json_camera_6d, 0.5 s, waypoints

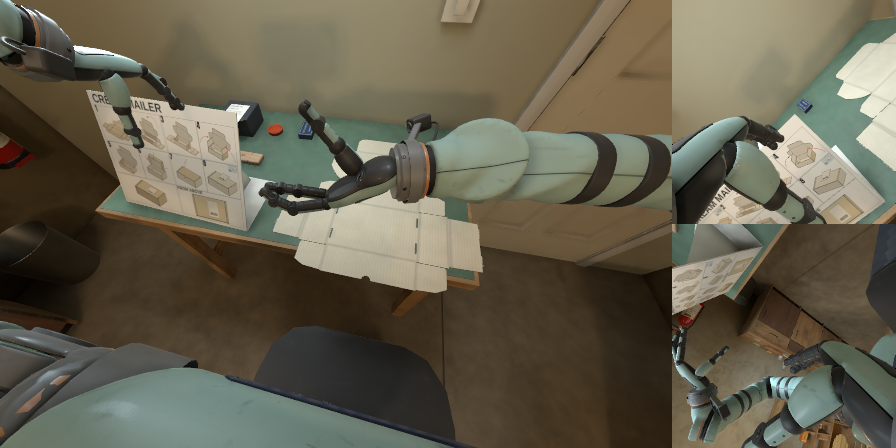R -52 -75 244, -86 -42 -28, -51 70 51, 81, tips 13 -10 103, 18 89 104, 3 90 105. L -283 -163 356, 3 53 85, -22 83 -51, 81, tips 13 10 103, 18 -89 104, 3 -89 105. Base. Head 13 50. Camera 540, -3 -53 -85
{"right": {"position": [-0.052, -0.075, 0.244], "rotation": [0.021, -0.578, 0.816, -0.506, 0.697, 0.507], "gripper": 0.081, "thumb": [0.013, -0.010, 0.103], "index": [0.018, 0.089, 0.104], "middle": [0.003, 0.090, 0.105]}, "left": {"position": [-0.283, -0.163, 0.356], "rotation": [0.975, 0.171, -0.145, -0.222, 0.832, -0.509], "gripper": 0.081, "thumb": [0.013, 0.010, 0.103], "index": [0.018, -0.089, 0.104], "middle": [0.003, -0.089, 0.105]}, "base": [0.000, 0.000, 0.000], "head": [0.225, 0.872]}

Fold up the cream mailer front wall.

{"right": {"position": [0.085, -0.176, 0.307], "rotation": [-0.170, 0.559, 0.812, -0.976, 0.019, -0.217], "gripper": 0.081, "thumb": [0.013, -0.010, 0.103], "index": [0.018, 0.089, 0.104], "middle": [0.003, 0.090, 0.105]}, "left": {"position": [-0.283, -0.162, 0.356], "rotation": [0.975, 0.171, -0.144, -0.221, 0.829, -0.514], "gripper": 0.081, "thumb": [0.013, 0.010, 0.103], "index": [0.018, -0.089, 0.104], "middle": [0.003, -0.089, 0.105]}, "base": [0.000, -0.001, 0.001], "head": [0.225, 0.873]}
